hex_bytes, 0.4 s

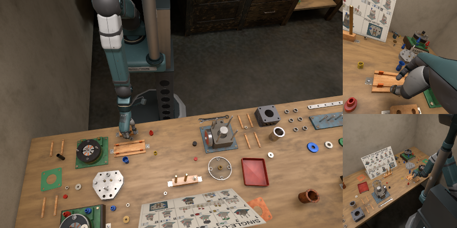R -198 942 412, 24 95 -19, -34 -10 -94, 8, tips 15 30 124, 15 63 125, 7 43 74. Base. Camera 1014, -1 87 49, 100 1 0

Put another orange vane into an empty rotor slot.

800800800800800800EAE800800800800800800800800800C84879AC8
